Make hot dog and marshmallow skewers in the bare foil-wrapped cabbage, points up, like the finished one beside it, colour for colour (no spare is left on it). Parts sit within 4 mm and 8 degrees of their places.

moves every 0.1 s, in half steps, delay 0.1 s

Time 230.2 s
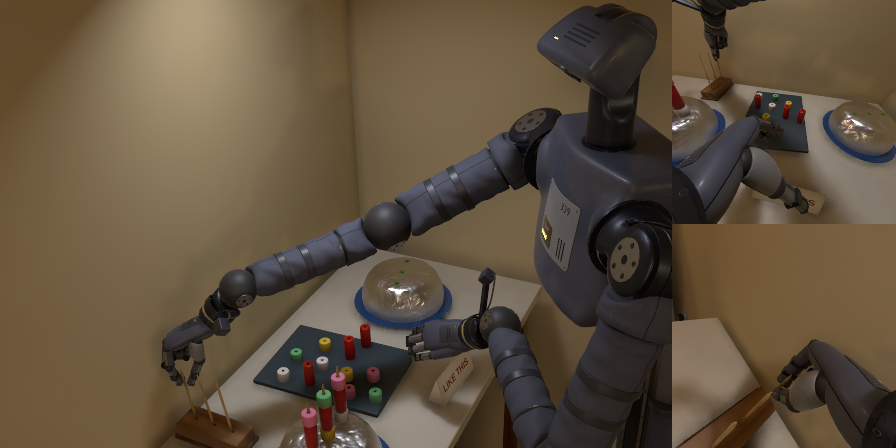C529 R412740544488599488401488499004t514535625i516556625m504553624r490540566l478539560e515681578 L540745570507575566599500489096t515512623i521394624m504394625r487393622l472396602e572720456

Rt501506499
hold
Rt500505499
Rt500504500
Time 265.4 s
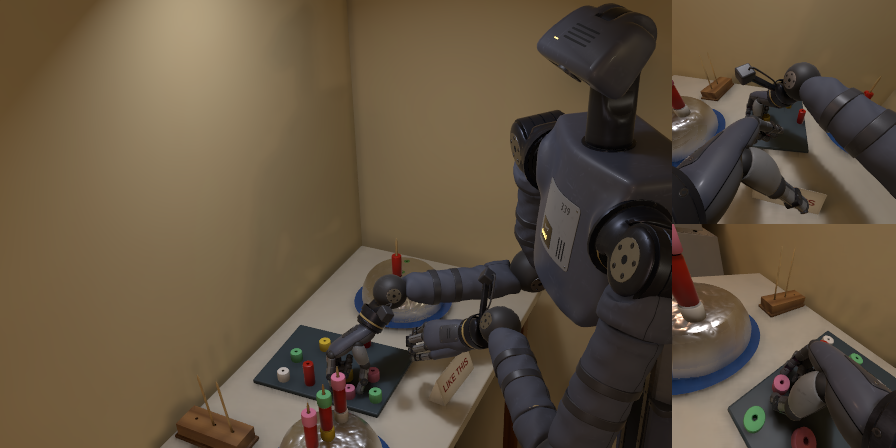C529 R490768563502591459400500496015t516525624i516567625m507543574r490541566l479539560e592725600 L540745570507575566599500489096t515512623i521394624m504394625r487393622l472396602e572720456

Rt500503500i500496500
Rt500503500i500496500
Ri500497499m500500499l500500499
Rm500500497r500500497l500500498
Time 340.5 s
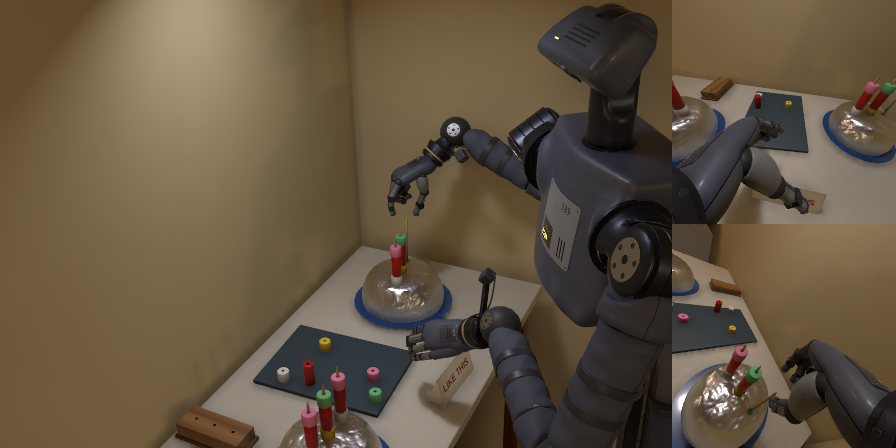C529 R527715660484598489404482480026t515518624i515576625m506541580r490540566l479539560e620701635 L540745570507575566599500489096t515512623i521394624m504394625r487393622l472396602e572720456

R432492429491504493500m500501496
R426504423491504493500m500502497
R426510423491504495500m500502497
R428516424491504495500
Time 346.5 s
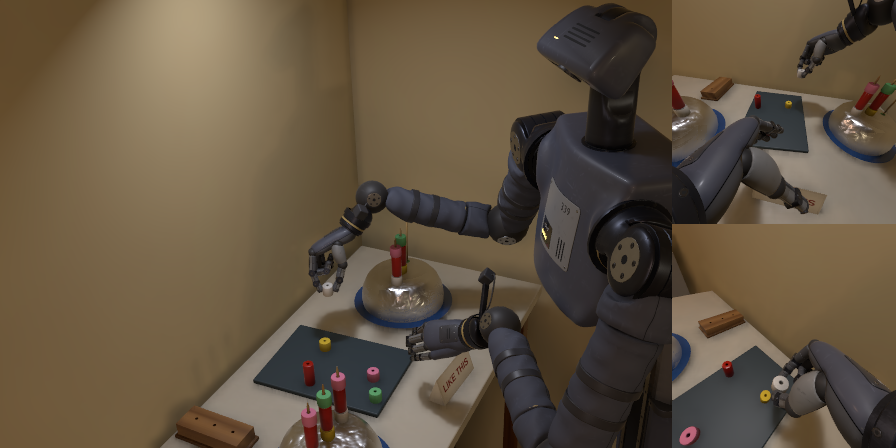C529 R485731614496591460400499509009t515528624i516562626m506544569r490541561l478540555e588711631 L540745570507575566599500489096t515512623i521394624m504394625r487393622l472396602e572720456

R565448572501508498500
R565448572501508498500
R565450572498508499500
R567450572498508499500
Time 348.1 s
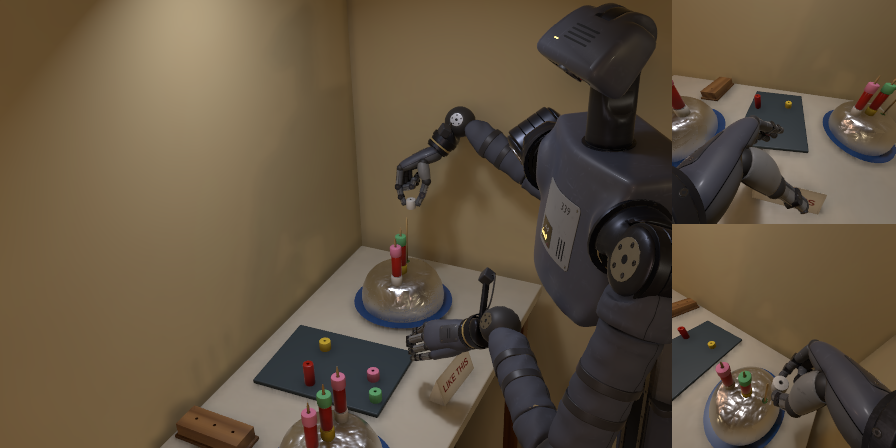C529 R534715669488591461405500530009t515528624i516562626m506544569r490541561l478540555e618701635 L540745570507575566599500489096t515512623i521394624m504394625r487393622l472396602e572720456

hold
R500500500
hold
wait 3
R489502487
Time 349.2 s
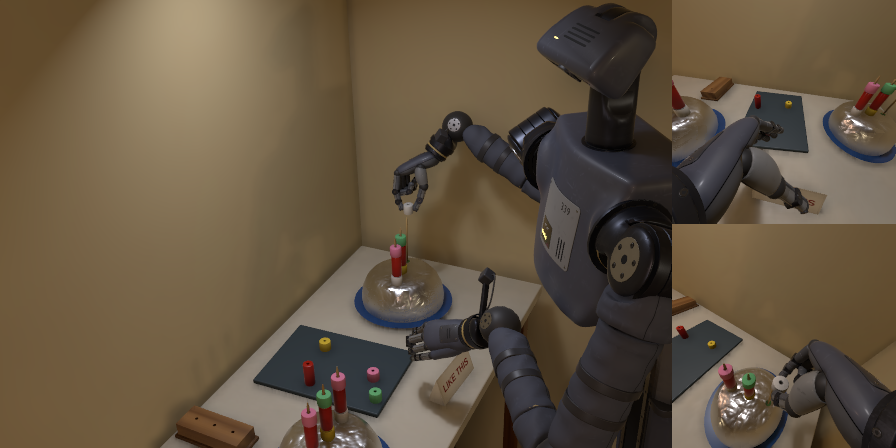C529 R531716665488591461405500530009t515528624i516562626m506544569r490541561l478540555e618703633 L540745570507575566599500489096t515512623i521394624m504394625r487393622l472396602e572720456

R495504495t502505499i500497499m500500499
R498506499
R500506500
R501506498
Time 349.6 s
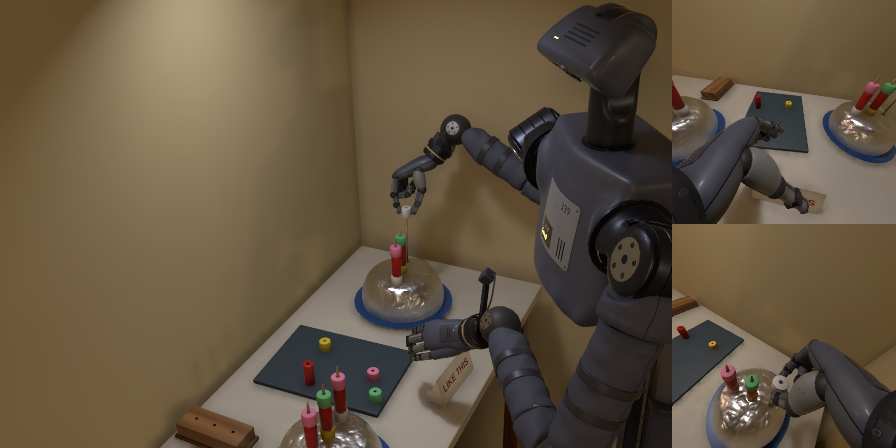C529 R530717664488591461405500530009t516529624i515563625m506544568r490541561l478540555e618703633 L540745570507575566599500489096t515512623i521394624m504394625r487393622l472396602e572720456

R501506498
R500510500t500504499
R500512500
R500508500
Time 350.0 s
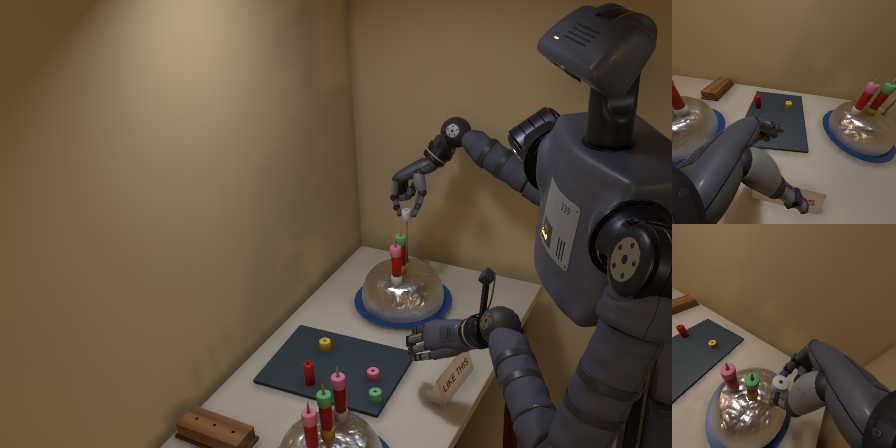C529 R530719664488591461405500530009t516529624i515563626m506544568r490541561l478540555e618704632 L540745570507575566599500489096t515512623i521394624m504394625r487393622l472396602e572720456

hold
hold
R498528499
R496558501
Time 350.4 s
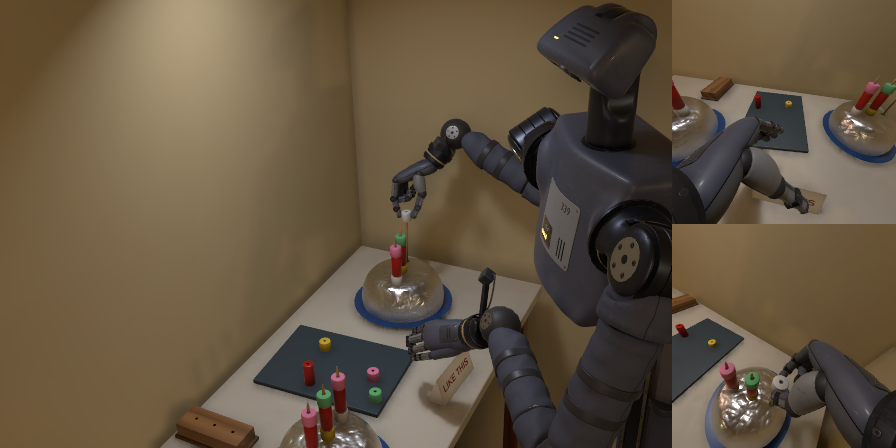C529 R530722664488591461405500530009t516529624i515563626m506544568r490541561l478540555e618705631 L540745570507575566599500489096t515512623i521394624m504394625r487393622l472396602e572720456

R495580503
R495586503
R498584499
R501576498t499504499i501495499
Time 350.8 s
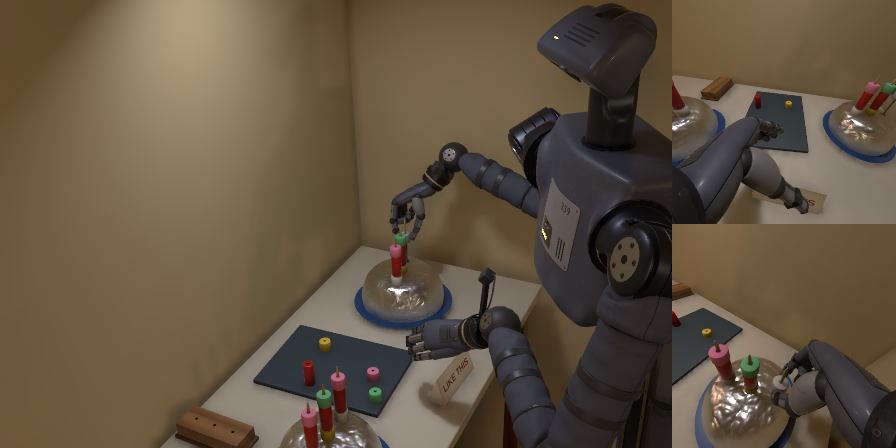C529 R529739664488591461405500530009t516529624i515563625m506544568r490541561l478540555e617709626 L540745570507575566599500489096t515512623i521394624m504394625r487393622l472396602e572720456

R501558498
R500538500
R500518500
Re495506495
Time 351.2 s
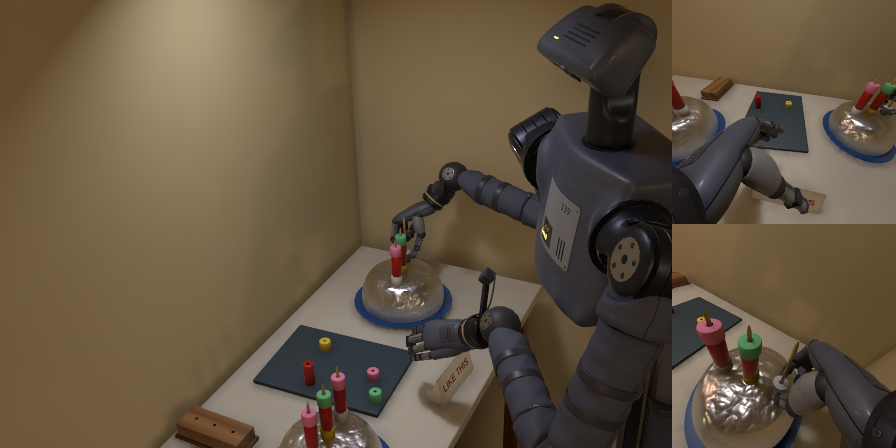C529 R529749664488591461405500530009t515529624i516562626m506544568r490541561l478540555e616711624 L540745570507575566599500489096t515512623i521394624m504394625r487393622l472396602e572720456

hold
hold
hold
hold
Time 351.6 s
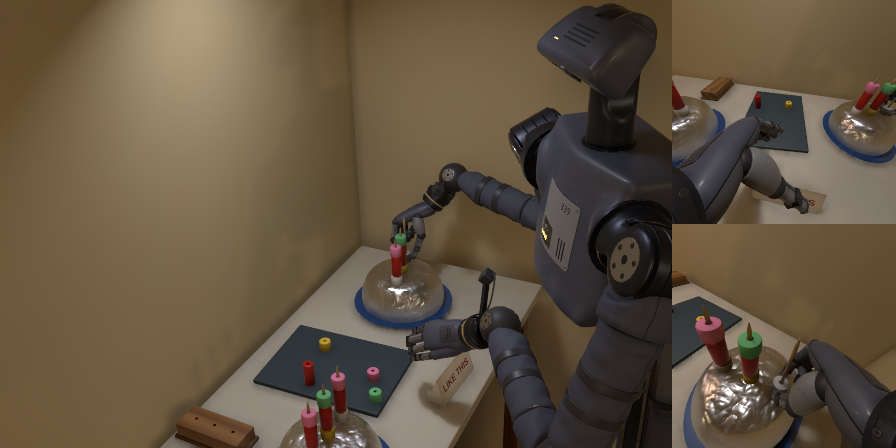C529 R529749664488591461405500530009t515529624i516562626m506544568r490541561l478540555e615711623 L540745570507575566599500489096t515512623i521394624m504394625r487393622l472396602e572720456

R500502500t500502500i500498500
R500504500t500499500i500499500
R500500500t500498500i500501500
R500494500t500497500i500503500
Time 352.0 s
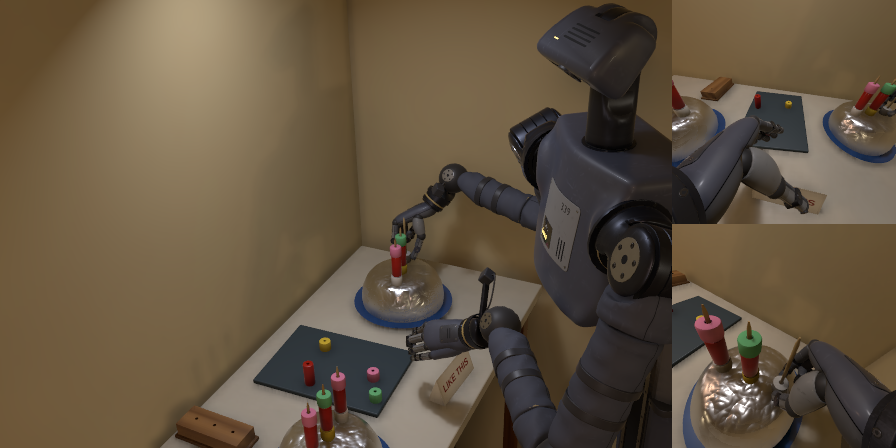C529 R529749664488591461405500530011t515527624i516563626m506544568r490541561l478540555e615711623 L540745570507575566599500489096t515512623i521394624m504394625r487393622l472396602e572720456

R501486504t500497500i500504500
R504478509t500493500i499510500m500500502r500500501l500500501
R506462516t500492500i499511499r500500502l500500502
R507442521m500501503
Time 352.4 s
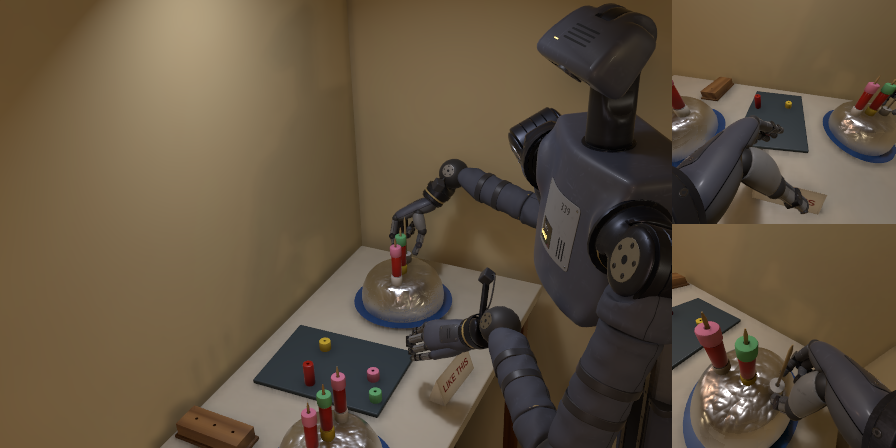C529 R530744666488591461405500530022t514521624i515572626m506544569r490541562l478540556e616710625 L540745570507575566599500489096t515512623i521394624m504394625r487393622l472396602e572720456

R504420516m500500502r500500502l500500502
R496406505498498499500i500501500m500500504r500500502
R489398489r500500502
R482394474500496500500l501500501
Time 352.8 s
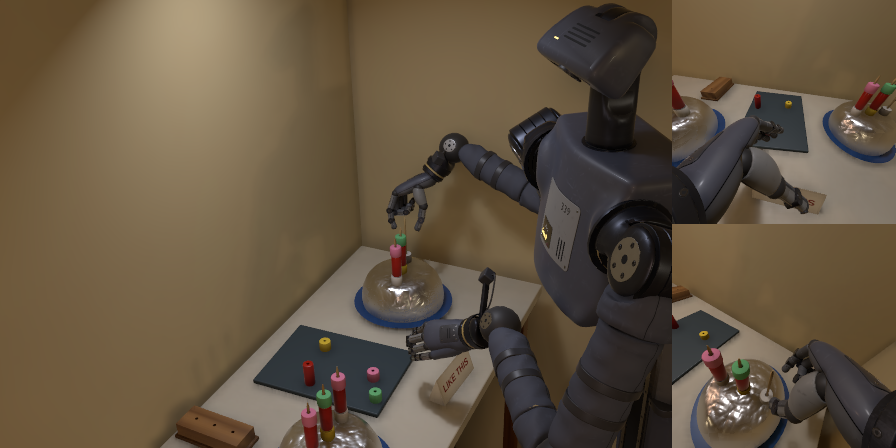C529 R529725667488591461404500530027t514518624i515576625m506544573r490541564l478540558e616705632 L540745570507575566599500489096t515512623i521394624m504394625r487393622l472396602e572720456

R479392469500496500500m500500501r500499501
R478392467500496500500r500499501l501499501
R472400457500496500500
R464414444498496499500
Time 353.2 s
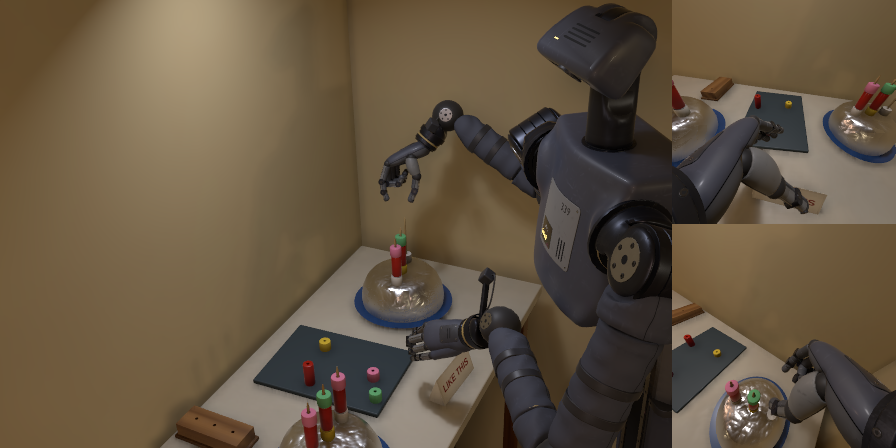C529 R524703660489592461404500527027t514517624i515576625m506544574r490540566l479539559e612699640 L540745570507575566599500489096t515512623i521394624m504394625r487393622l472396602e572720456

R451442428498492499500
R442472416499490502500
R440508411499490502500
R441532413500490500500
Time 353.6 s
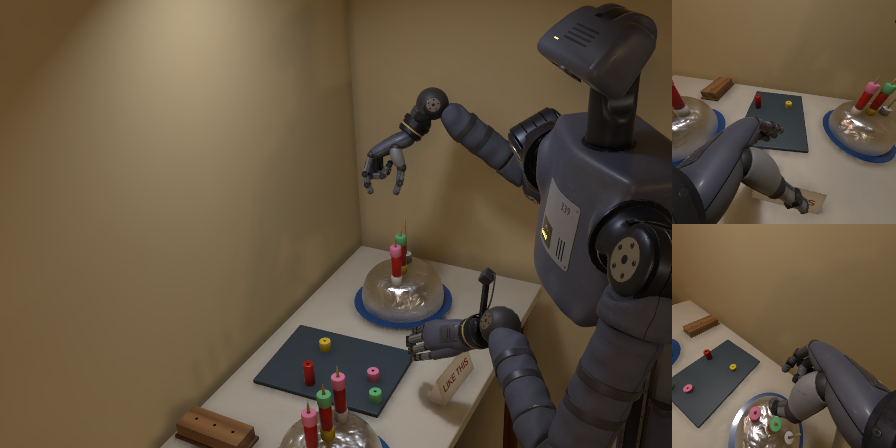C529 R513696643492591460402500521027t514517624i515576625m506544574r490540566l479539559e605697644 L540745570507575566599500489096t515512623i521394624m504394625r487393622l472396602e572720456

R444550416500490500500
R446558419499490502500
R446562419499492502500
R445564421499492502500
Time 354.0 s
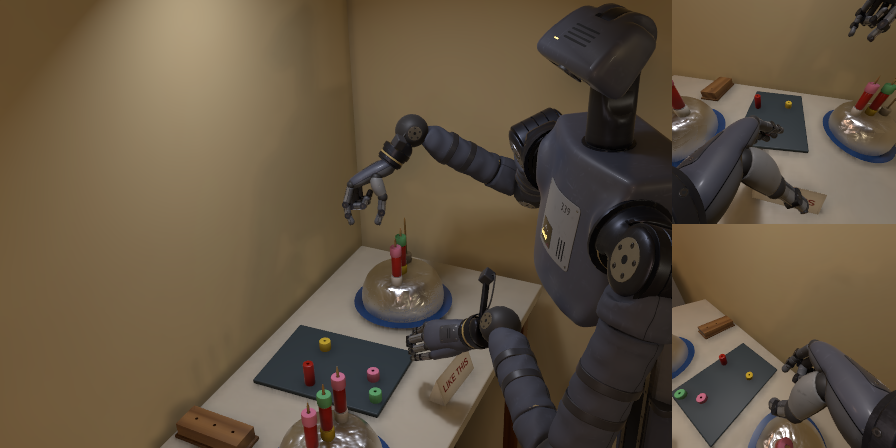C529 R502707625495591460401501514027t514517624i515576625m506544574r490540566l479539559e600699644 L540745570507575566599500489096t515512623i521394624m504394625r487393622l472396602e572720456

R445564421499492502500
R445564421500492500500
R445564421500492500500
R445564421499492502500
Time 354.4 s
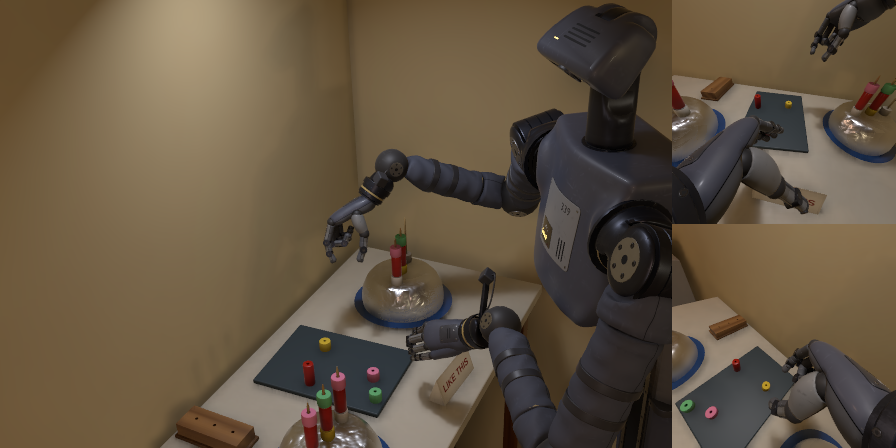C529 R491720608498591460400501507027t514517624i515576625m506544574r490540566l479539559e590703641 L540745570507575566599500489096t515512623i521394624m504394625r487393622l472396602e572720456

R446564419499492502500
R446562419499492502500
R445562421499492502500e445538443
R445564421500492500500
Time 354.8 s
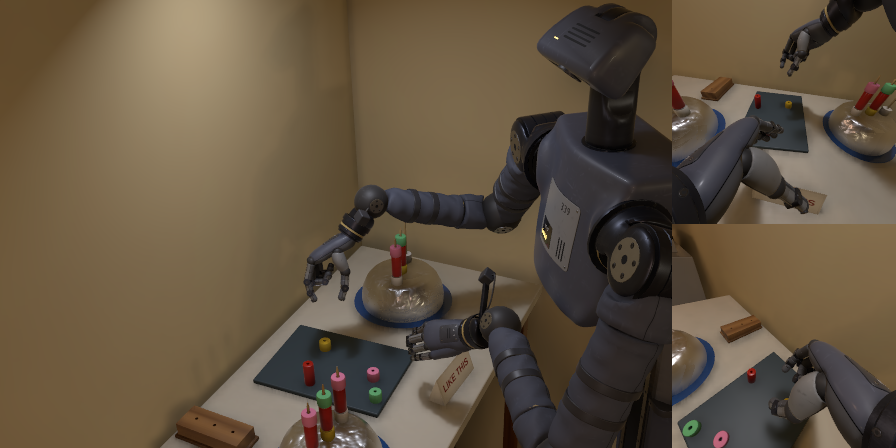C529 R479734591500591459400500501027t514517624i515576625m506544574r490540566l479539559e579710632 L540745570507575566599500489096t515512623i521394624m504394625r487393622l472396602e572720456

R447566421500492500500
R451566428501492502500
R468564452
R486556475
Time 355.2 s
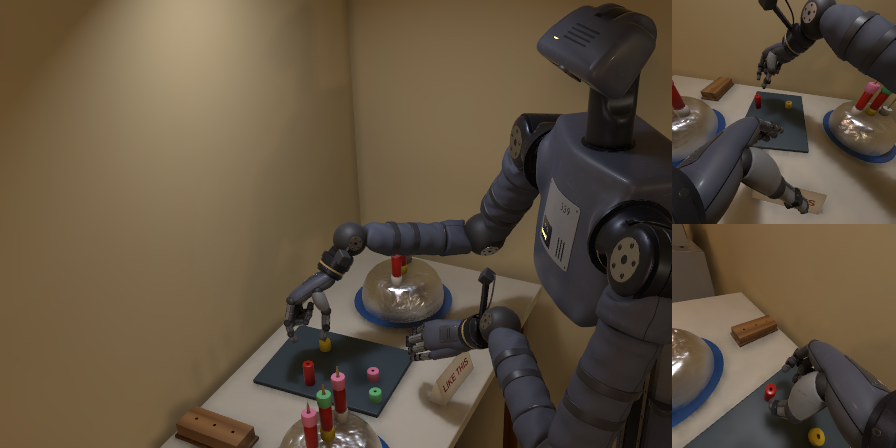C529 R470747576502591459400500496027t514517624i515576625m506544574r490540566l479539559e569715620 L540745570507575566599500489096t515512623i521394624m504394625r487393622l472396602e572720456

R496536493500500500500
hold
hold
hold
R502508499t500505500i500495500
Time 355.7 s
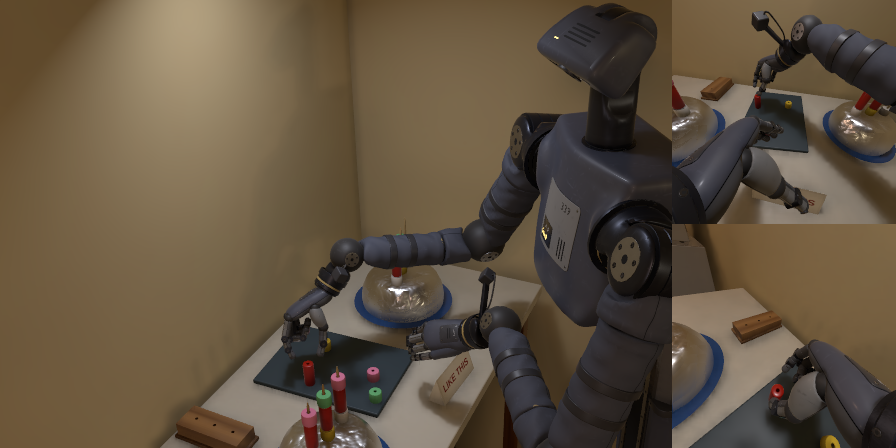C529 R469752575502591459400500496027t514517624i515576625m506544574r490540566l479539559e569716619 L540745570507575566599500489096t515512623i521394624m504394625r487393622l472396602e572720456

R504514499
R504518499
R500520500t500504500i500496500
R500534500t500504500i500496500
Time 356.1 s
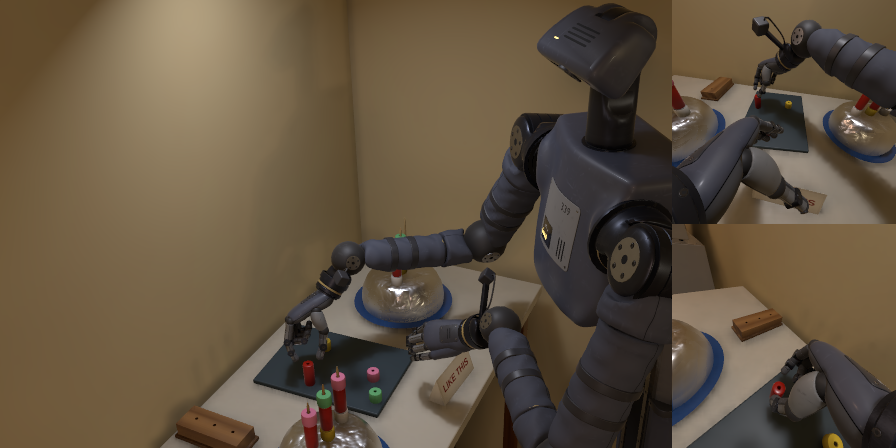C529 R470755575502591459400500496020t515522624i515571625m506544574r490540566l479539559e570717618 L540745570507575566599500489096t515512623i521394624m504394625r487393622l472396602e572720456

R500544500i500496500
R501536498t500504500i500496500
R501520498t500504500i500496500
R502508501t500504500i500496500
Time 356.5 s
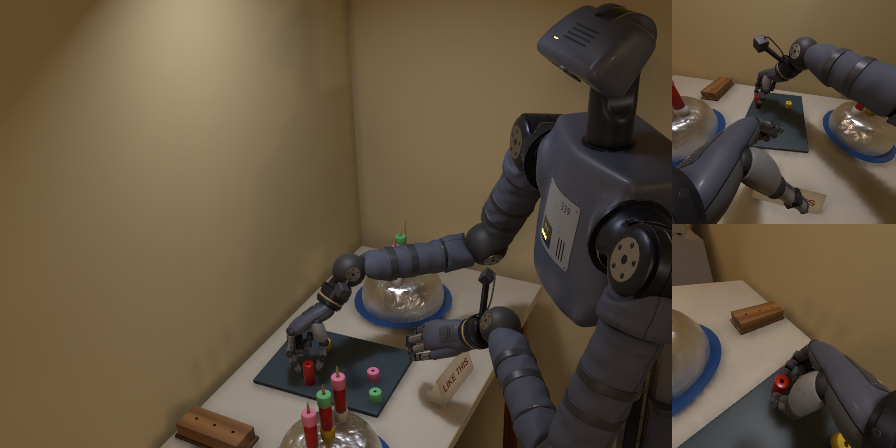C529 R470762575502591459400500496013t515527624i515567625m506544574r490540566l479539559e570717616 L540745570507575566599500489096t515512623i521394624m504394625r487393622l472396602e572720456

Rt500504500i500496500
R500500500t500504500i500495500
Rt500503499i500497499m500500499
Rt501503499i501497499m500500497r500501498l500500498
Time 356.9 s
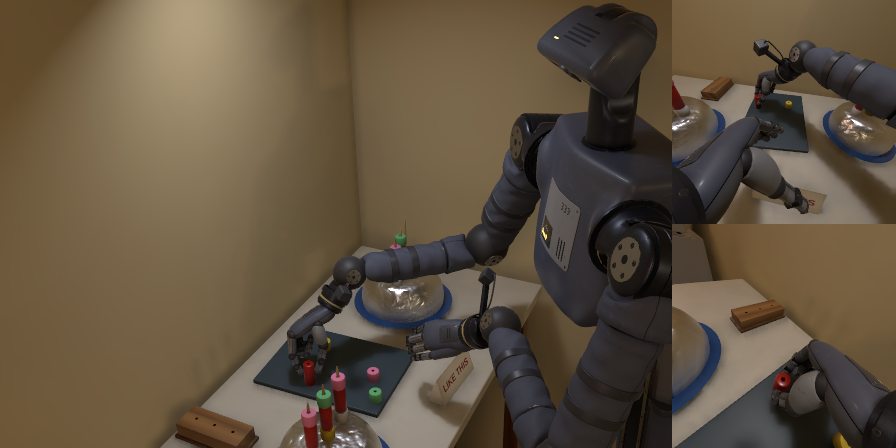C529 R470763575502591459400500496009t515529625i515564626m506544574r490540566l479539559e571718616 L540745570507575566599500489096t515512623i521394624m504394625r487393622l472396602e572720456

Rt501506499i501494499r500500497
R500496500m500500497r500500497l500500497
R500472500t500506499m500500497r500500497
R501446502
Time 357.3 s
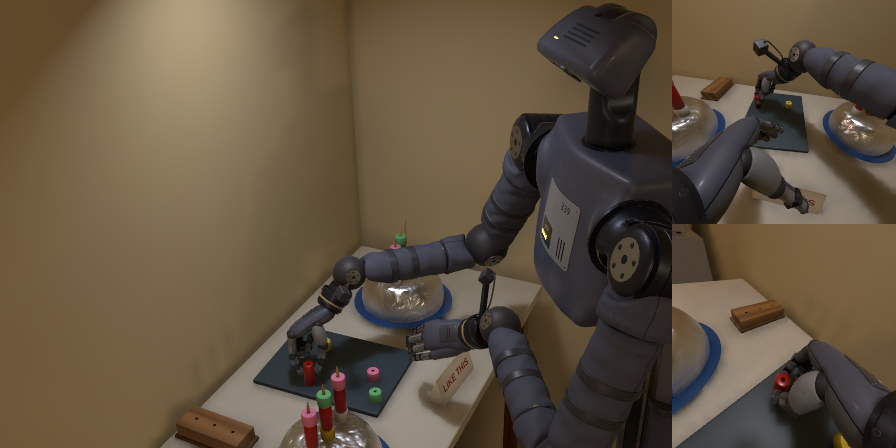C529 R470762575502591459400500496009t515530625i515563626m506544571r490540563l479539557e571717617 L540745570507575566599500489096t515512623i521394624m504394625r487393622l472396602e572720456

R510430515500502500500m500500498r500501498l500501499
R524426532500504500500
R539432554500506500500
R549442570500506500500
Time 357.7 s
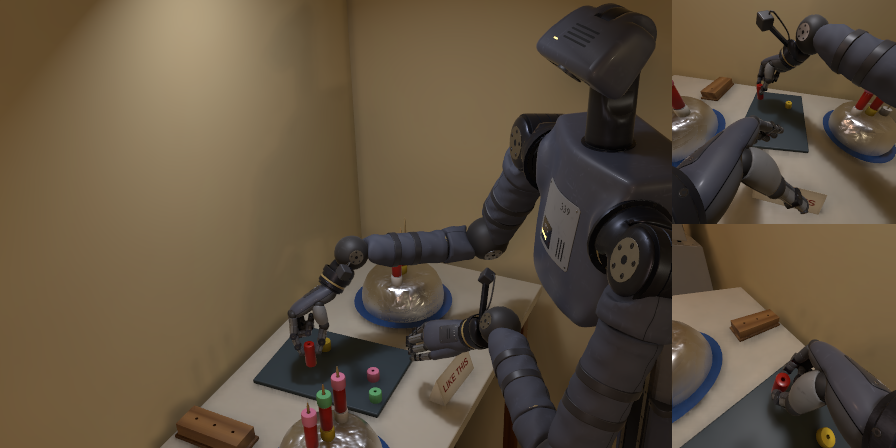C529 R473747580501591460400500498009t515530625i515563626m507544568r490541561l478540555e575714624 L540745570507575566599500489096t515512623i521394624m504394625r487393622l472396602e572720456

R553448577500506500500
R554448575498508499500
R554448575499508498500e559470543
R554448575501508498500
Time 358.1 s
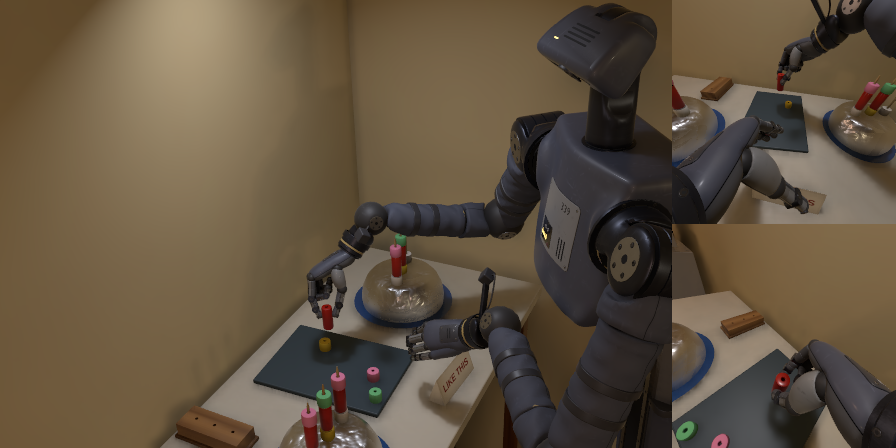C529 R484736596498591459400500504009t515530625i515563626m507544568r490541561l478540555e587708635 L540745570507575566599500489096t515512623i521394624m504394625r487393622l472396602e572720456

R554448575500508500500
R554448575500508500500
R553448577500508500500
R553448577501508498500
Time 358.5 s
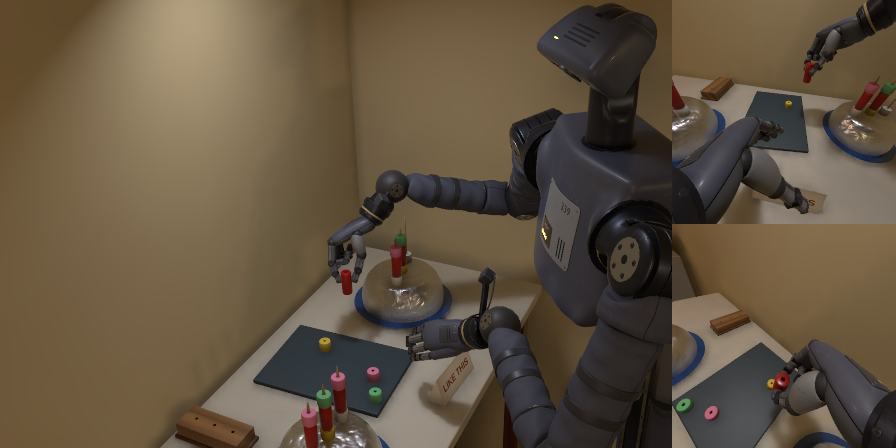C529 R495725612496591459401500510009t515530625i515563626m507544568r490541561l478540555e600701642 L540745570507575566599500489096t515512623i521394624m504394625r487393622l472396602e572720456

R553448577501506498500
R554448575500506500500
R554450575500508500500
R555452578499510498500
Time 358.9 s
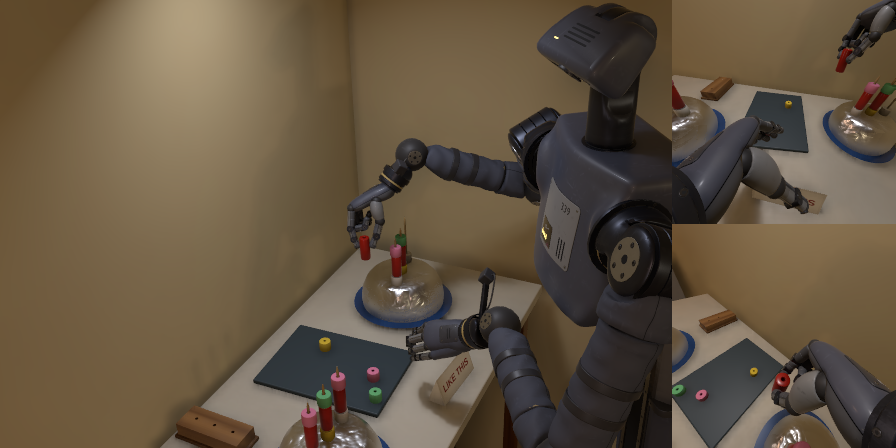C529 R507714629493591460401499515009t515530625i515563626m507544568r490541561l478540555e611696643 L540745570507575566599500489096t515512623i521394624m504394625r487393622l472396602e572720456

R557454580499508498500
R556462582500508500500
R558474584500510500500
R560486585501510498500
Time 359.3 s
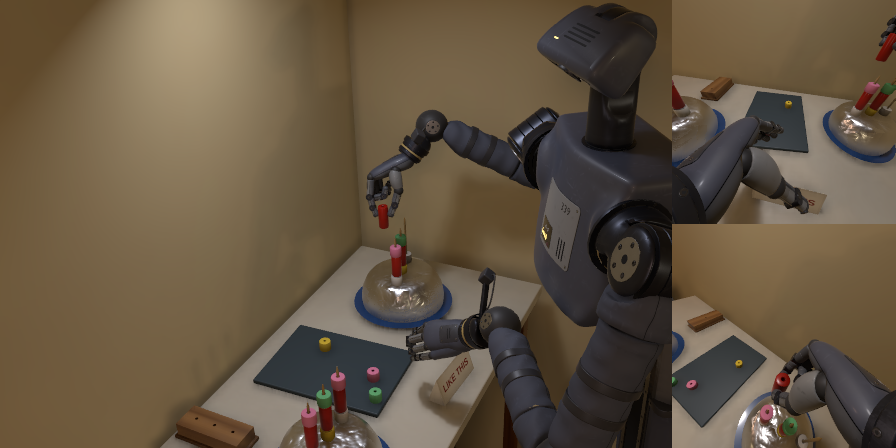C529 R518704646491591460402500522009t515530625i515563626m507544568r490541561l478540555e617694642 L540745570507575566599500489096t515512623i521394624m504394625r487393622l472396602e572720456

R559502581501508498500
R553514573500506500500
R541522561500506500500
R533526546
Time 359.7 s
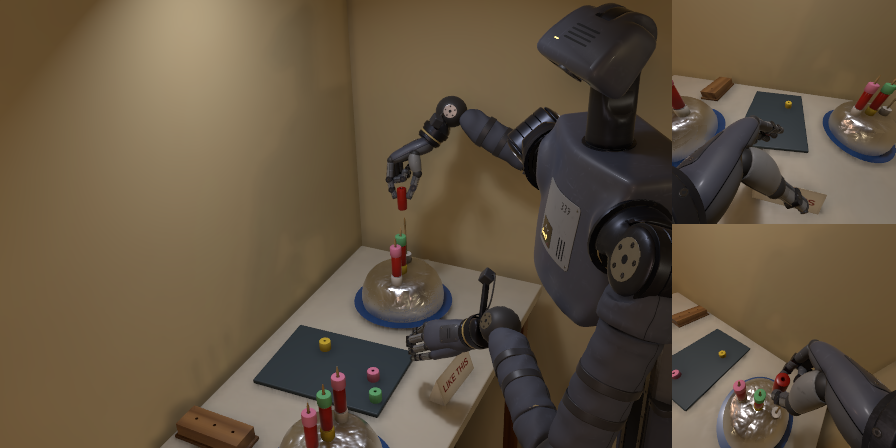C529 R530705663488591461404500528009t515530625i515563626m507544568r490541561l478540555e622694640 L540745570507575566599500489096t515512623i521394624m504394625r487393622l472396602e572720456

R523524531501504498500
R515518521
R508510510
hold
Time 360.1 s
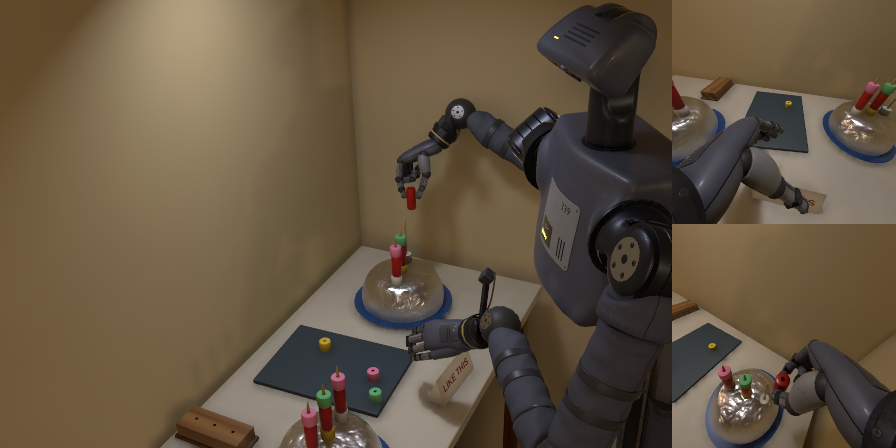C529 R534710669488591461405500530009t515530625i515563626m507544568r490541561l478540555e623695639 L540745570507575566599500489096t515512623i521394624m504394625r487393622l472396602e572720456

hold
hold
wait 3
R487500486
R476502473
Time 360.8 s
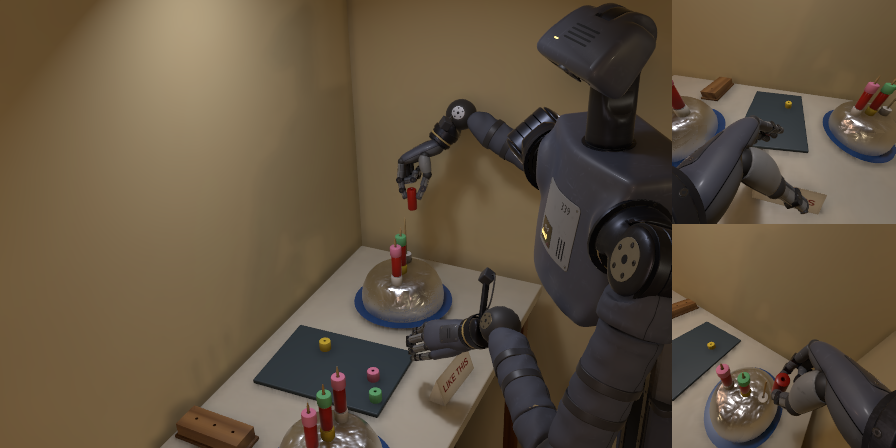C529 R534710669488591461405501530009t515530625i515563626m507544568r490541561l478540555e623695639 L540745570507575566599500489096t515512623i521394624m504394625r487393622l472396602e572720456

R474504472
R481506478
R489504487
R495504495
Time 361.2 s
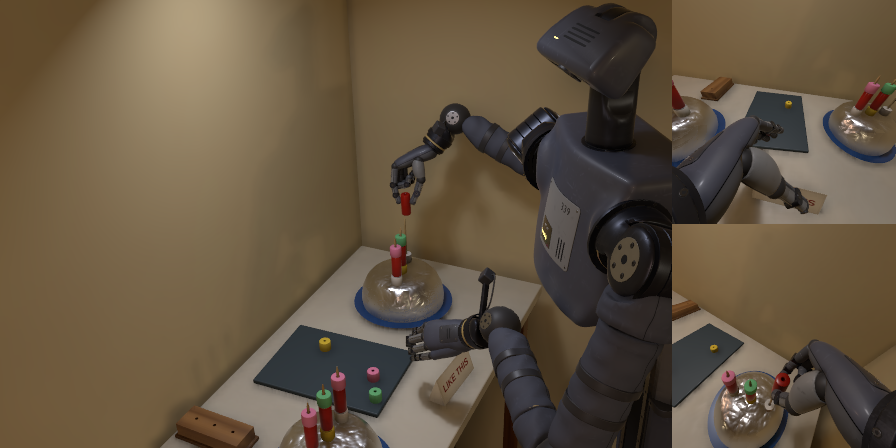C529 R530711664488591461405501530009t515530625i515563626m507544568r490541561l478540555e622696638 L540745570507575566599500489096t515512623i521394624m504394625r487393622l472396602e572720456

R499504498
R498506499
R500506500
R500508500
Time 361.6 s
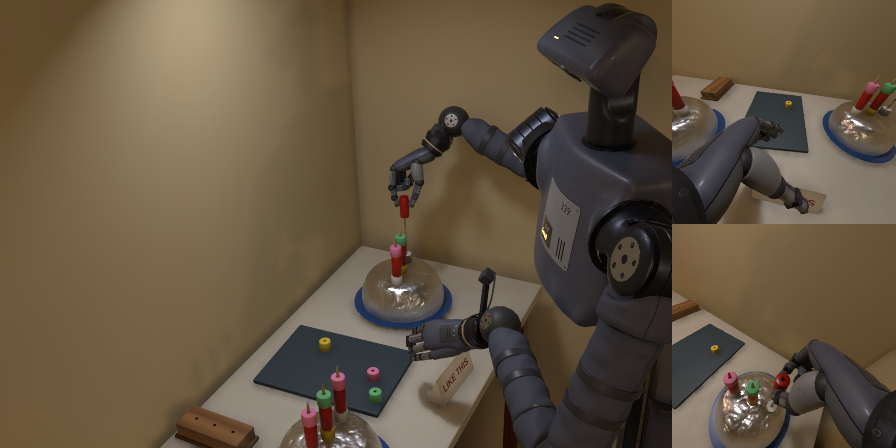C529 R529712664488591461405501530009t515530625i515563626m507544568r490541561l478540555e621696638 L540745570507575566599500489096t515512623i521394624m504394625r487393622l472396602e572720456

R500510500
R500512500
hold
hold
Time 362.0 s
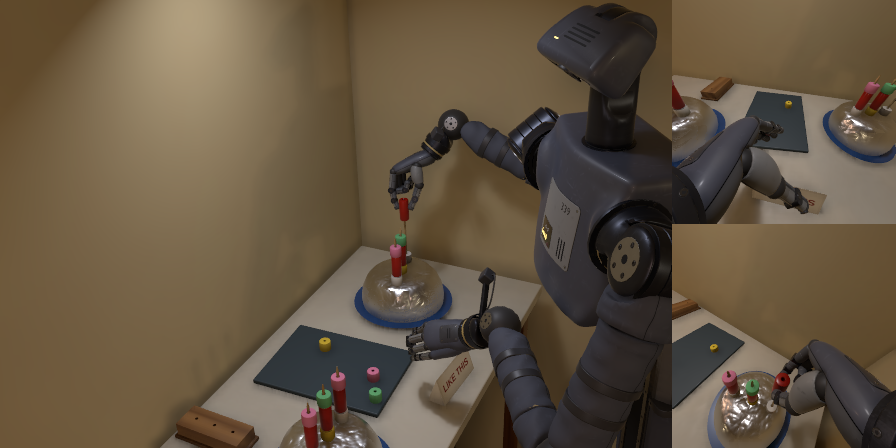C529 R529714664488591461405501530009t515530625i515563626m507544568r490541561l478540555e622697637 L540745570507575566599500489096t515512623i521394624m504394625r487393622l472396602e572720456

hold
R502522499
R502546501
R504564501
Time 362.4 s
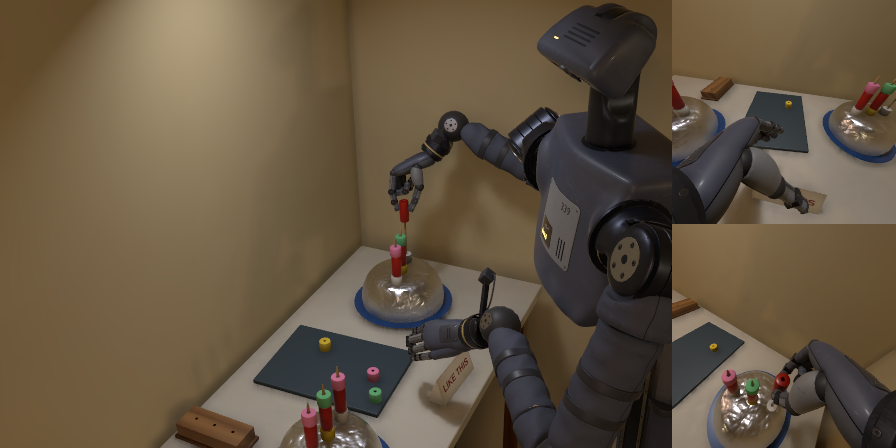C529 R529718664488591461405501530009t515530625i515563626m507544568r490541561l478540555e622699636 L540745570507575566599500489096t515512623i521394624m504394625r487393622l472396602e572720456

R502570501
R502568501
R500558500
R500542500
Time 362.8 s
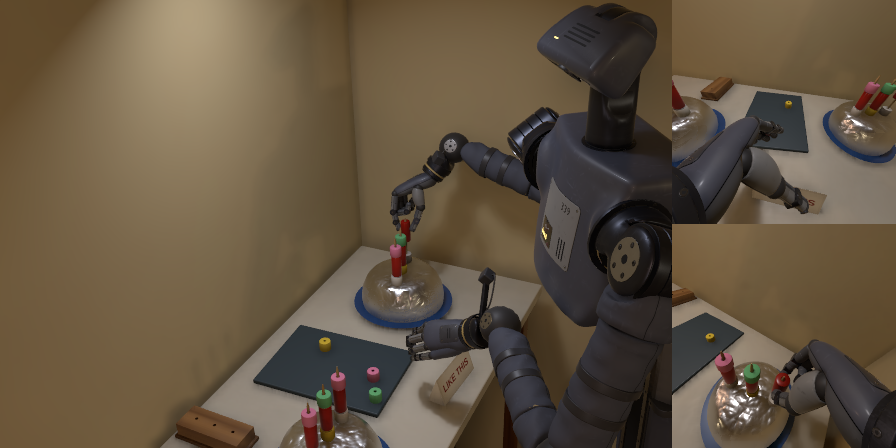C529 R530732664488591461405501530009t515530625i515563626m507544568r490541561l478540555e622703631 L540745570507575566599500489096t515512623i521394624m504394625r487393622l472396602e572720456

R500528500
R500514500
hold
hold
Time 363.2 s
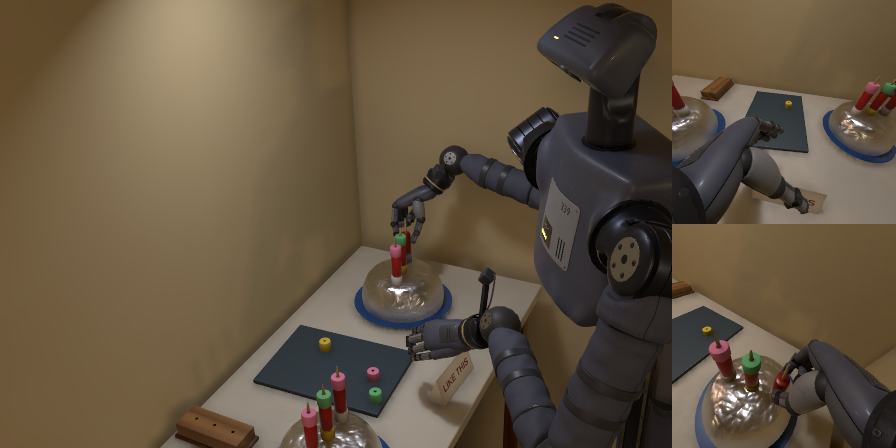C529 R529737664488591461405501530009t515530625i515563626m507544568r490541561l478540555e621704630 L540745570507575566599500489096t515512623i521394624m504394625r487393622l472396602e572720456

hold
R502502501t500503499i500497499
Rt499500500i500499500
R500500500t500498500i500502500
R500494500t500497500i500503500
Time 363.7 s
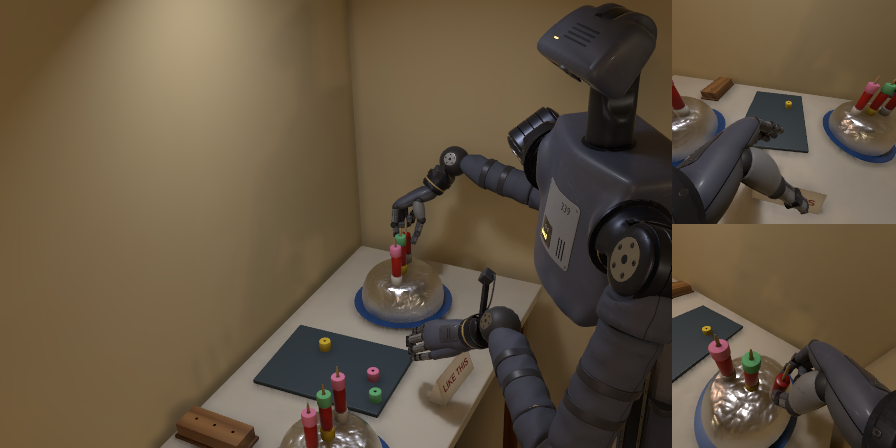C529 R530738664488591461405501530011t515528625i515564626m507544568r490541561l478540555e621704630 L540745570507575566599500489096t515512623i521394624m504394625r487393622l472396602e572720456

R501488502t501496500i500504500
R502480507t501493500i500508500m500500502r500500501l500500501
R504462516t500491500i500511500r500500502l500500502
R505446518i500508499m500500502r500499504
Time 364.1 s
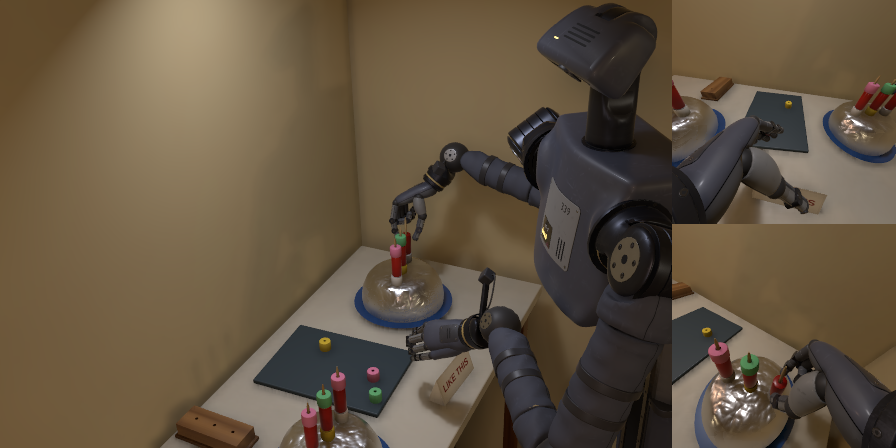C529 R530733666488591461405501530022t515521625i515572626m507544570r490541562l478540556e622702632 L540745570507575566599500489096t515512623i521394624m504394625r487393622l472396602e572720456

R501438498500498500500m500500504l500500502
R493440471500496500500
R482450439500492500500r500500502
R473464416500490500500l501500501
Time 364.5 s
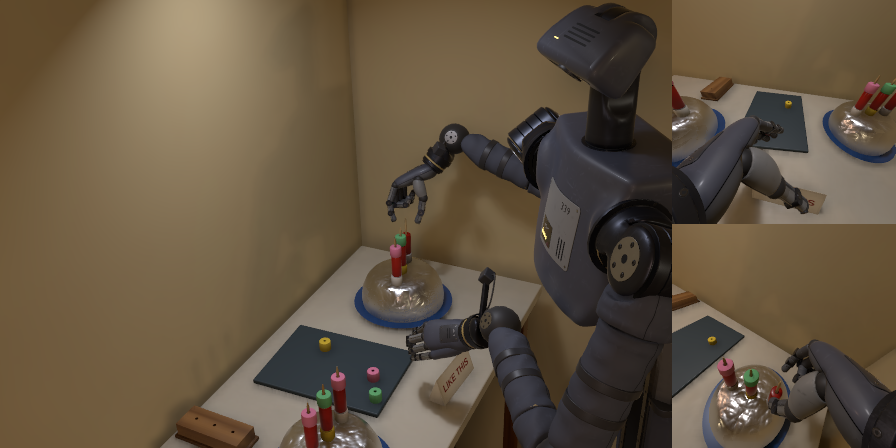C529 R529721661489591461404500527027t515517625i515576625m507544574r490540565l478540558e622699635 L540745570507575566599500489096t515512623i521394624m504394625r487393622l472396602e572720456

R469478402500490500500l501499501
R469488400500490500500
R469502402498490501500l500499501
R469514402498490501500
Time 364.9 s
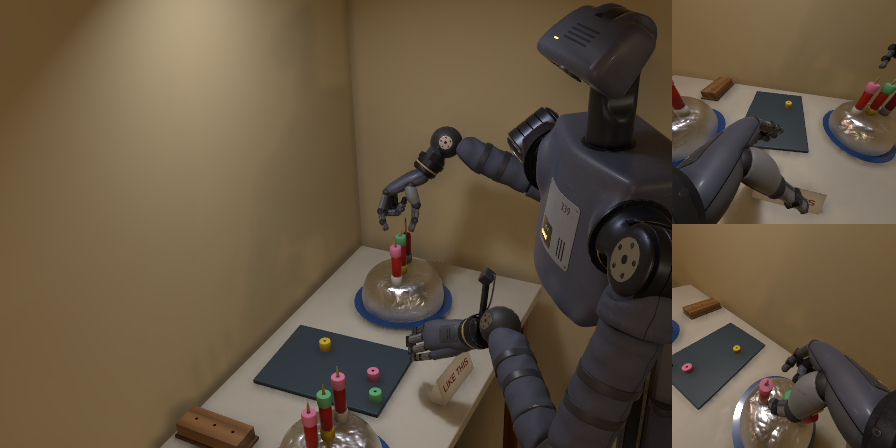C529 R523718640492592460402500520028t515517625i515576625m507544574r490540566l479539559e621701633 L540745570507575566599500489096t515512623i521394624m504394625r487393622l472396602e572720456

R468526404500490500500
R470534407500488500500
R471542409499488502500
R473548412499490502500
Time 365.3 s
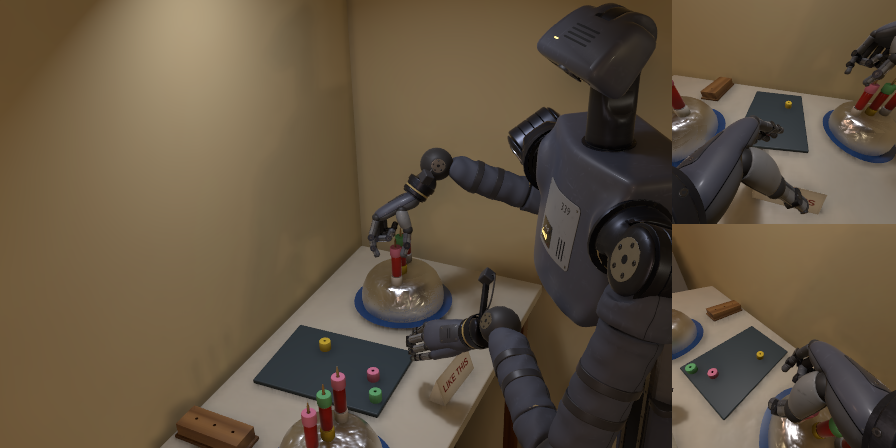C529 R516725619495591460401500512028t515517625i515576625m507544574r490540566l479539560e618706630 L540745570507575566599500489096t515512623i521394624m504394625r487393622l472396602e572720456

R475552412500492500500
R474552414500492500500
R474554414500490500500
R473554416500490500500
